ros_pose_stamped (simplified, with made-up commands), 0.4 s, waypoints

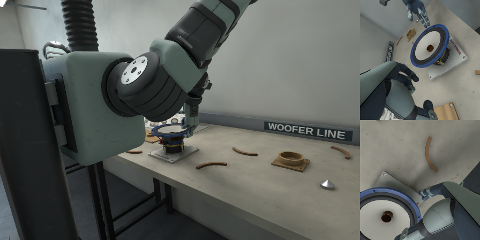R 388 7 152, 20 84 -50, -18 -47 -86, 81, tips 12 -9 104, 19 86 105, 5 84 106, -8 34 55. L 412 289 171, 1 0 -100, -34 94 0, 27, tips 13 -12 91, 13 -66 92, 5 -37 62, -9 -34 55. Base. Camera -172 -507 351, 70 67 -23, 68 -73 -7
right_pose: {position: {x: 0.3875, y: 0.0074, z: 0.1518}, orientation: {x: -0.856, y: 0.130, z: -0.044, w: 0.498}}
right_gripper: {position: 0.0806}
right_thumb: {thumb_x: 0.0124, thumb_y: -0.0094, thumb_z: 0.1036}
right_index: {index_x: 0.0192, index_y: 0.0858, index_z: 0.1054}
right_middle: {middle_x: 0.0046, middle_y: 0.0844, middle_z: 0.1056}
right_ring: {ring_x: -0.0083, ring_y: 0.0337, ring_z: 0.0550}
left_pose: {position: {x: 0.4122, y: 0.2889, z: 0.1710}, orientation: {x: -0.173, y: 0.985, z: 0.000, w: 0.006}}
left_gripper: {position: 0.0270}
left_thumb: {thumb_x: 0.0127, thumb_y: -0.0120, thumb_z: 0.0908}
left_index: {index_x: 0.0131, index_y: -0.0663, index_z: 0.0915}
left_middle: {middle_x: 0.0051, middle_y: -0.0369, middle_z: 0.0619}
left_ring: {ring_x: -0.0086, ring_y: -0.0338, ring_z: 0.0552}
base: {forward: 0.0000, left: 0.0000, turn_left: 0.000}

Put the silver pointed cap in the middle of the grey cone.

right_pose: {position: {x: 0.3903, y: -0.0076, z: 0.1568}, orientation: {x: -0.868, y: 0.114, z: -0.029, w: 0.483}}
right_gripper: {position: 0.0742}
right_thumb: {thumb_x: 0.0124, thumb_y: -0.0043, thumb_z: 0.1043}
right_index: {index_x: 0.0199, index_y: 0.0808, index_z: 0.1054}
right_middle: {middle_x: 0.0049, middle_y: 0.0788, middle_z: 0.1056}
right_ring: {ring_x: -0.0083, ring_y: 0.0337, ring_z: 0.0551}
left_pose: {position: {x: 0.4123, y: 0.2891, z: 0.1709}, orientation: {x: -0.173, y: 0.985, z: 0.000, w: 0.006}}
left_gripper: {position: 0.0273}
left_thumb: {thumb_x: 0.0126, thumb_y: -0.0120, thumb_z: 0.0909}
left_index: {index_x: 0.0132, index_y: -0.0661, index_z: 0.0915}
left_middle: {middle_x: 0.0051, middle_y: -0.0369, middle_z: 0.0617}
left_ring: {ring_x: -0.0086, ring_y: -0.0334, ring_z: 0.0550}
